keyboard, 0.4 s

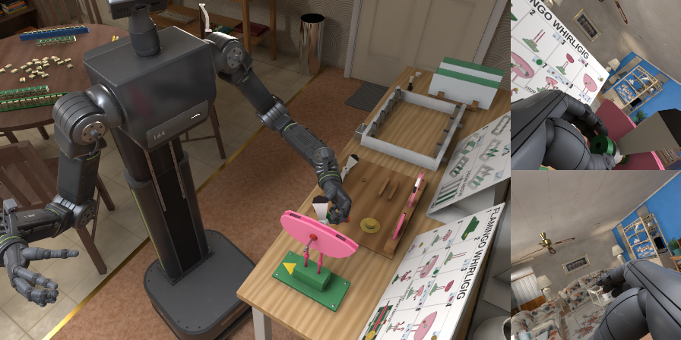R -375 596 366, 97 24 -1, 8 -35 -93, 81, tips 13 -10 103, 18 89 104, 3 90 105, -11 90 102, -24 88 86. L 152 760 603, -57 0 -82, -82 -7 57, 17, tips 12 -22 105, 20 -51 105, 5 -52 105, -9 -36 47, -18 -35 43. Base. Camera 981, -3 70 71, 100 4 0

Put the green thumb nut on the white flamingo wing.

R> a1 s1 L> a2 f1 w1 k24 l36 x15
